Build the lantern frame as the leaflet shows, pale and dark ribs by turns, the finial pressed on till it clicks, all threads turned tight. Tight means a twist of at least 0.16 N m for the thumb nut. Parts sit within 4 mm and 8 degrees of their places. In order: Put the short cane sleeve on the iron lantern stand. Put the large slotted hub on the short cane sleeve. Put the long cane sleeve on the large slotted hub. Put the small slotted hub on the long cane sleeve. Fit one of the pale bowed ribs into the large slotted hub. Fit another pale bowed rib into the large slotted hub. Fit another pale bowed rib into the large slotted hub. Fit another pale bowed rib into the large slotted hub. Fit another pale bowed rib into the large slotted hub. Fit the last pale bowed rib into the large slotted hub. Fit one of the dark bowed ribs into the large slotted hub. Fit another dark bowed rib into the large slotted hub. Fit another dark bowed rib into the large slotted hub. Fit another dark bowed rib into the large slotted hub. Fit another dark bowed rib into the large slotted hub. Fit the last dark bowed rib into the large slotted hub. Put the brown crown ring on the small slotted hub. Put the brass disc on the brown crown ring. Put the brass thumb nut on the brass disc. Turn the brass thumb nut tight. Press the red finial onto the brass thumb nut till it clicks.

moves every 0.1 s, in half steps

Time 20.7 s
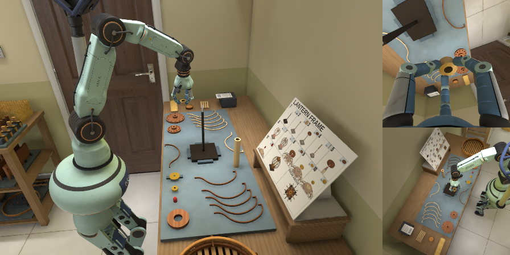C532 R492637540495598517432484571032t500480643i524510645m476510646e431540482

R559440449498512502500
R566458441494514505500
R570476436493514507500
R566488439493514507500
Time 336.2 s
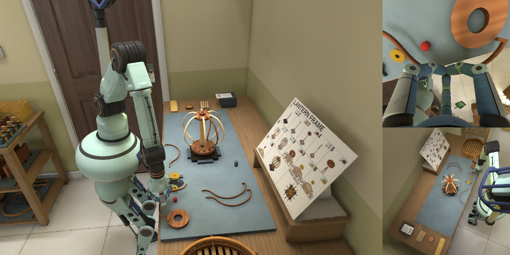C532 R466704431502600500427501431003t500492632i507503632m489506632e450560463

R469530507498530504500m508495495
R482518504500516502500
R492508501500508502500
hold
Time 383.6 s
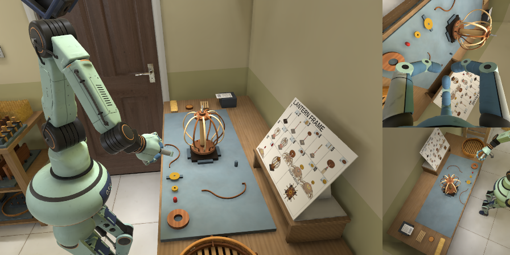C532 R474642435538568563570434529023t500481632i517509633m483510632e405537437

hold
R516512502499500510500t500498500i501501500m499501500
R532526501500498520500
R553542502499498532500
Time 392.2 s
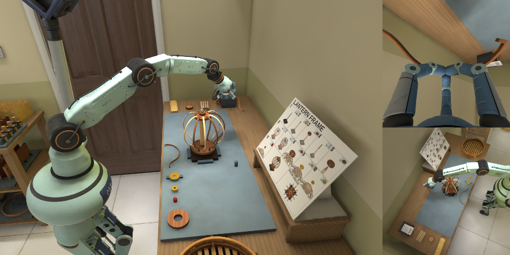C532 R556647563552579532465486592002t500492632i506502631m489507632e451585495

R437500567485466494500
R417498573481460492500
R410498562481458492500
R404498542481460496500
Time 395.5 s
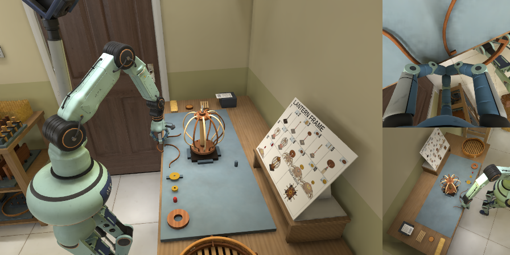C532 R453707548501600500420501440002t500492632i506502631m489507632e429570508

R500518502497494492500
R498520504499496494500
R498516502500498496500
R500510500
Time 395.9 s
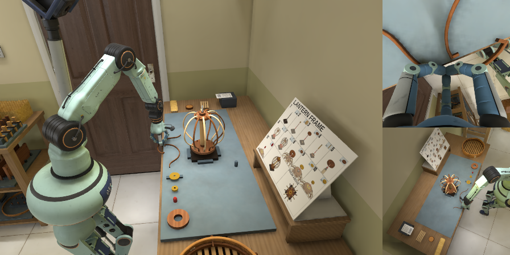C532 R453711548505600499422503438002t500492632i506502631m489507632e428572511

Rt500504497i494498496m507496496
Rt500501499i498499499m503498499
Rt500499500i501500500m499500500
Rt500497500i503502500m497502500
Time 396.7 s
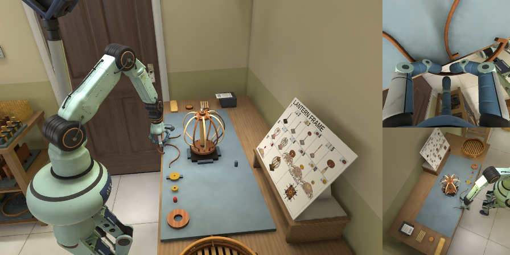C532 R453711548505600499422503437023t500481632i516508632m481512632e429573511

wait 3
Rt500499500i500501500
hold
hold
R500484500t500499501
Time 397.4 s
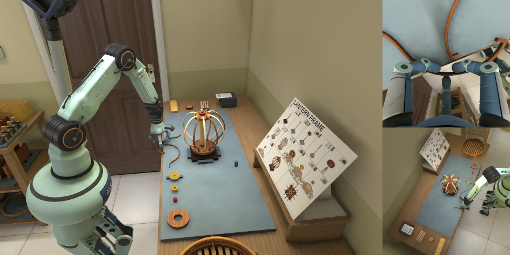C532 R453711548505600499422503437025t500479632i517510633m482511633e429573511

R498468498496500498500
R491464493481502492500
R485470488464504484500t500501500
R484480486455502471500
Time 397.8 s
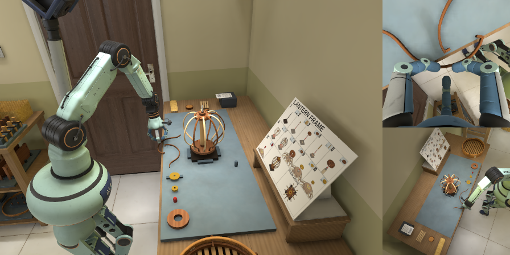C532 R451704546513597482421499439025t500479633i517510633m483511633e424570512

R484488486453500459500
R484492486459496452500
R486494485464494447500
R486494485470488445500
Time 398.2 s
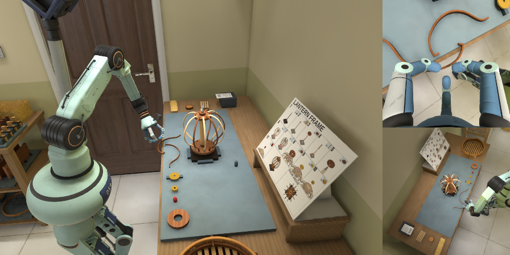C532 R449701541546578457424509435025t500480633i517510633m483511633e413576524

R484496486474484442500
R484496486480480442500
R486496485484474441500
R488496483488468443500
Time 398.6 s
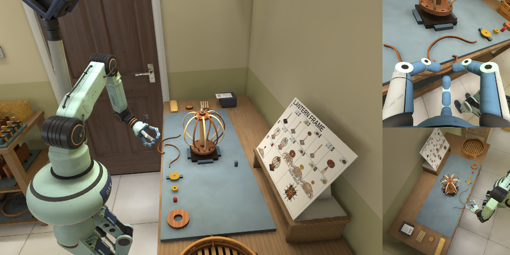C532 R447699538580545459445528422025t500480633i517510633m483511633e401587534

R488498483492466447500
R488498481499460452500
R488498481503454455500
R488496479508452461500
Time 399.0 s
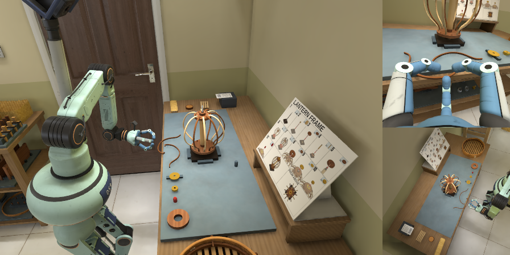C532 R446698535597517483477541411025t500480633i517510633m483511633e393600541

R488496479511452469500
R490496485512460481500
R495498488509472491500
R497498492506484495500
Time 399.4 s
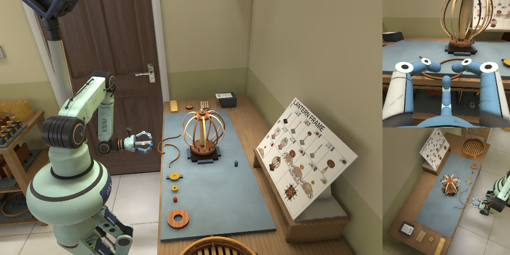C532 R444696533599501514512550414025t500480633i517510633m483511633e392610543

hold
hold
hold
hold
R502518500500498500500
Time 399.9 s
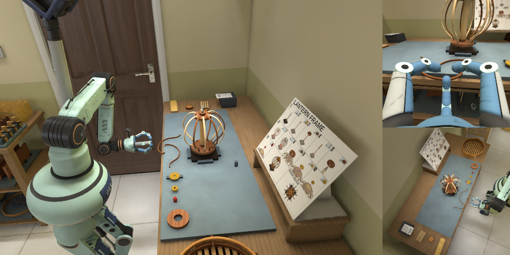C532 R444696533599500515513550414025t500480633i517510633m483511633e392611543

R504536500
R506548499500498498500
R510552501
R521540504500496500500
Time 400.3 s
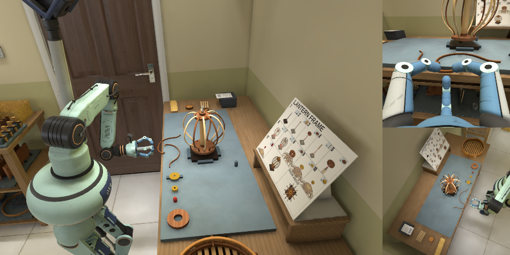C532 R445704533599499517515550415025t500480633i517510633m483511633e395622544

R531520505
R533508505
R526504503
R517500504
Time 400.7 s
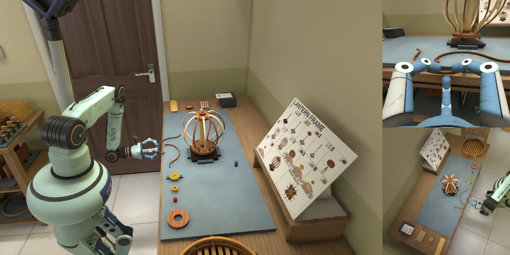C532 R451708534598500518516550415025t500480633i517510633m483511633e403625542

R506500503
R502500500
hold
hold
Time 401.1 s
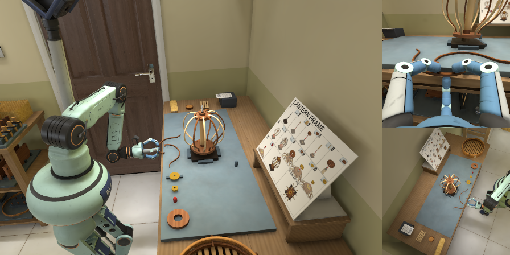C532 R452708534598500518516550415025t500480633i517510633m483511633e404624542

hold
Rt500505500i496497500m504497500
hold
Rt500505500i496497500m504497500
Rt500504500i495497500m504497500
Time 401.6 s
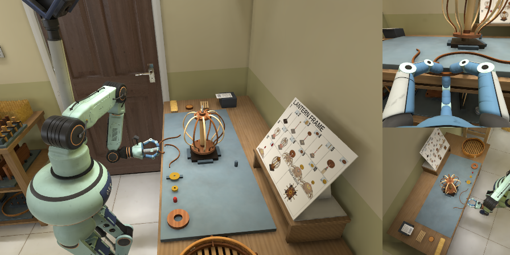C532 R452708534598500518516550415015t500485633i514508633m486508633e404624542

Rt500504500m504498500
Rt500504500i495498500m501500500
Rt500499499i495497499m500500499
Ri495497499
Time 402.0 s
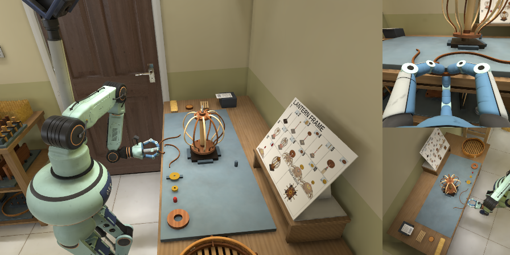C532 R452708534598500518516550415010t500487633i510505633m486508633e404624542

Ri495497499
Rt500502499i498500498m503499498
Rt500504499i498500498m504498498
hold
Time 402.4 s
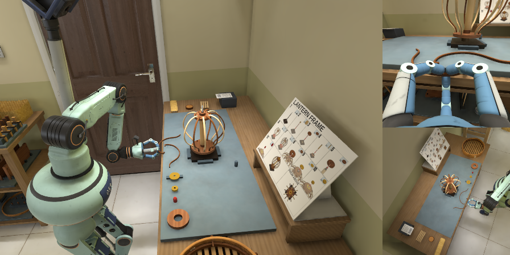C532 R452708534598500518516550415008t500488632i508503632m486507633e404624542

hold
hold
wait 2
Rt500502499i495499497m506497497
Rt500504497i492497494m509495494
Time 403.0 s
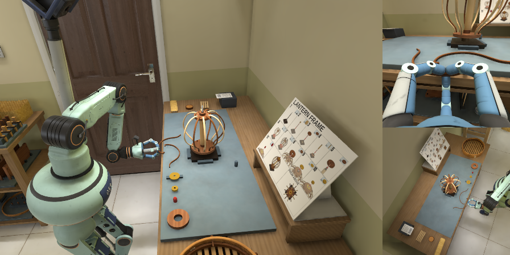C532 R452708534598500518516550415007t500489632i508503632m487507633e404624542

Rt500505497m510495494
Rt500505497i492497495m510495493
hold
Ri493499496
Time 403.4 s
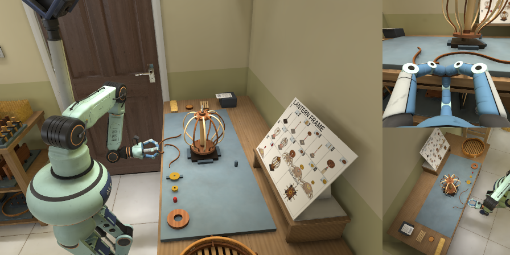C532 R452708534598500518516550415004t500491631i507502630m487507632e404624542

R500498500
R502488500m510494494
R504474502502500500500
R512458503504502500500
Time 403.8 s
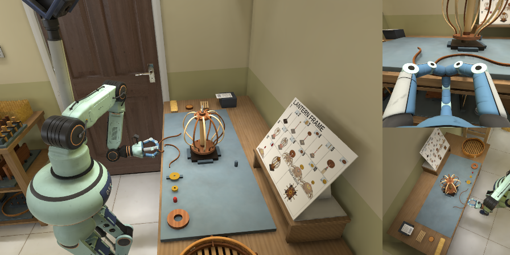C532 R452707534598500518516550415004t500491631i507502631m487507632e404621542

R517448506508502501500
R514450517524504499500
R505456526544506499500
R496466535556506498500
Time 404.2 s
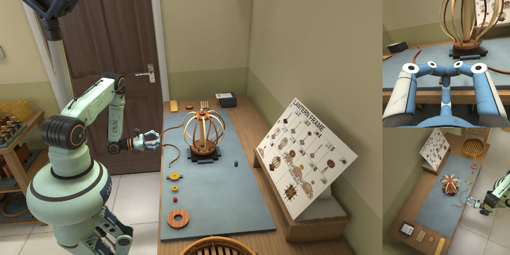C532 R455695538599497515513565426004t500491631i507502631m487507632e405611541

R492470537560508498500
R492472537564508499500i493500497m510494493
R494472535564506499500
R494474535562506497500
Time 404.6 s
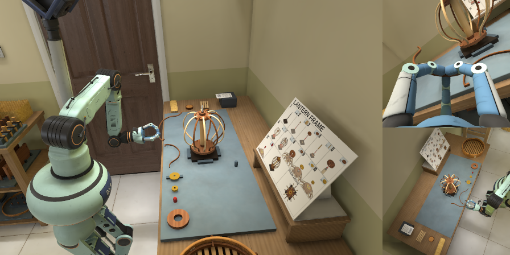C532 R454689545599491507511592463004t500491631i507502631m487507632e400607541

R492476535562508497500
R492474535564508497500
R493474533564506497500
R495474533564508497500
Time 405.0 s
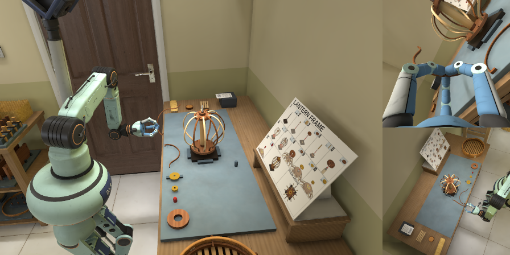C532 R452683552599489496511599510004t500491631i506502631m487507632e396604541

R495474533562508497500
R497474530562508495500
R501474528562510495500i493501497m511494492
R505476524562512493500
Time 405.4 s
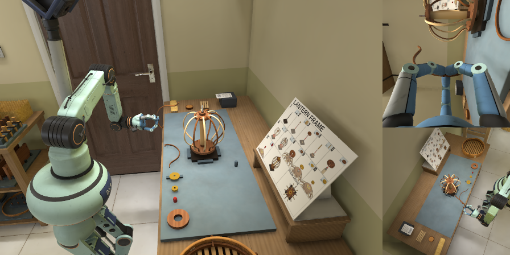C532 R451678558599490486515586548004t500491631i506502631m487507632e394600541

R506476521562512493500
R508476519562514493500
R510476515562516493500
R513478513561516491500
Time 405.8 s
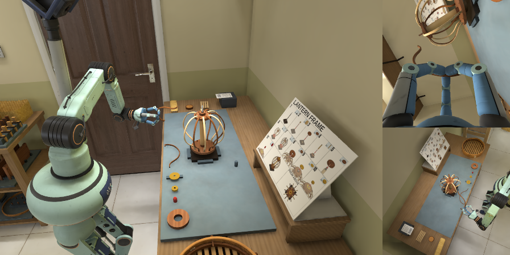C532 R453672562596497471527550583004t500491631i506502631m487507632e394597540

R515478510559518490500
R519476506559520490500
R521476504559520488500
R524478501559522486500
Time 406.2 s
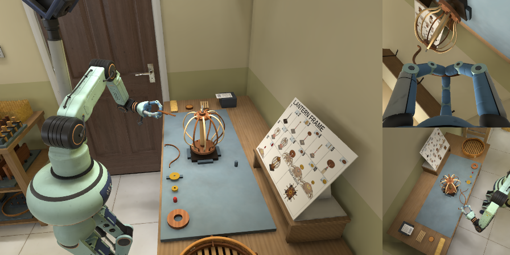C532 R456668564590506458542507591004t500491631i506502631m487507632e397594538

R524480499553522486500i493502498
R514488501531514493500
R504496500512504497500
hold
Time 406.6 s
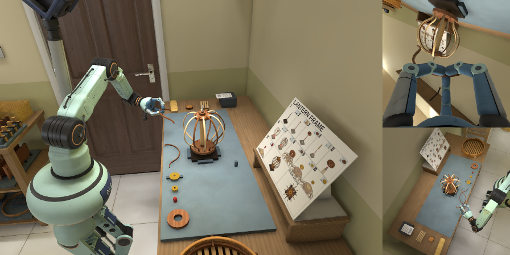C532 R460665564586512450551481584004t500491631i506502631m487507632e400592537

R500500500i493497495m510495494
R504498500504502500500
R514492497523512493500
R525484493543524487500
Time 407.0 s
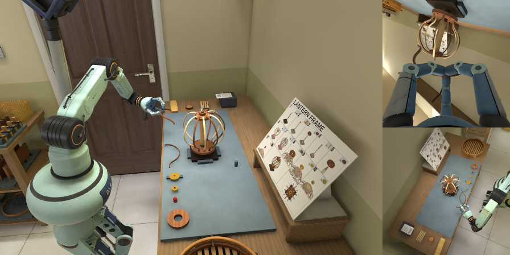C532 R461665563585514448553474580004t500491631i506501631m487507633e401592536

R533478492552528482500
R535478490552530482500
R535480490552532480500
R537480488552532478500
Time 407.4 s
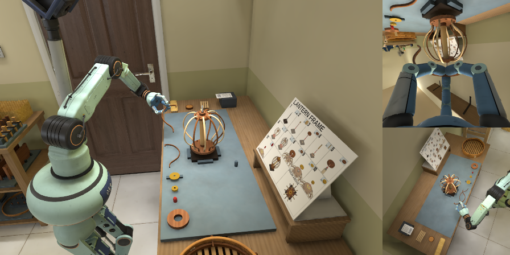C532 R467661561575525439562443554004t500491631i506501631m487507633e407589533

R537480488550532479500
R537478488550534479500
R535478490548536477500
R535478490546536477500i493499496m510494493
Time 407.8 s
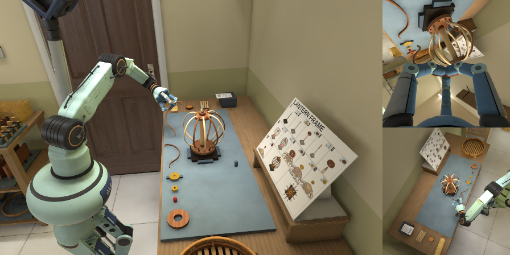C532 R475656559563539433558419506004t500491631i506501631m488507633e413586530

R537480488546538477500
R537480488546538475500
R535480488544540475500
R535478488542540475500
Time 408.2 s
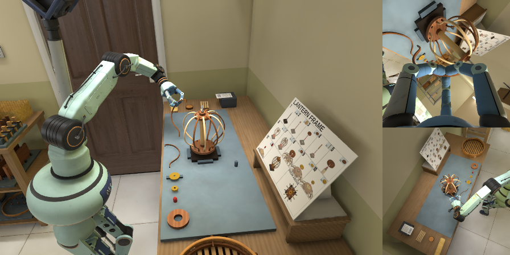C532 R483652556551553432537415462004t500491631i506502631m487507633e419584526

R537480488540540476500
R539480486540542476500
R538482482538540478500
R540486476532536481500
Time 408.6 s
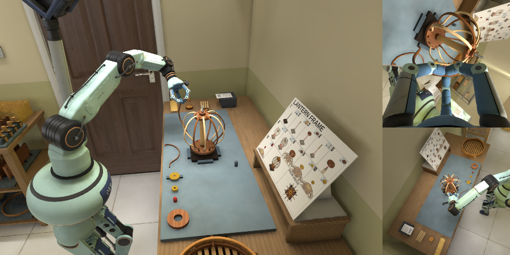C532 R491648553540565435506428431004t500491631i506502631m487507633e425582521

R541492466525528485500
R540500458515520488500
R534504458507510493500
R523508467
